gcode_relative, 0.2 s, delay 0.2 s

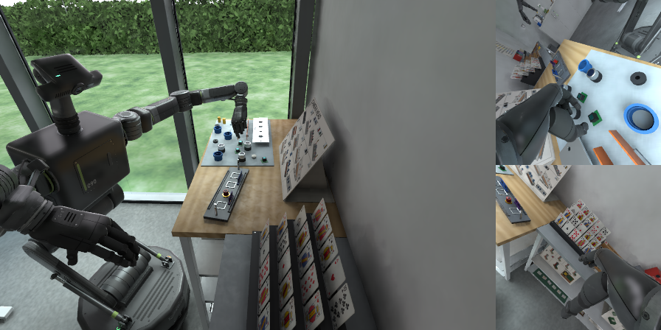R 450 -298 233, 1 0 -100, 88 48 1, 96, tips 15 -12 123, 21 106 124, 4 106 125, -13 107 122, -28 104 102. L 396 587 69, 17 1 -98, -4 100 0, 17, tips 15 -24 124, 15 -69 125, 6 -43 75, -10 -40 66, -22 -40 59. Base. Camera 837 -506 654, -29 78 -55, 94 33 -3

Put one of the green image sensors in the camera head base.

T2 G91 G1 X-0.3 Y-0.2 Z-9.4 A0.0 B0.0 C0.5 S17.7
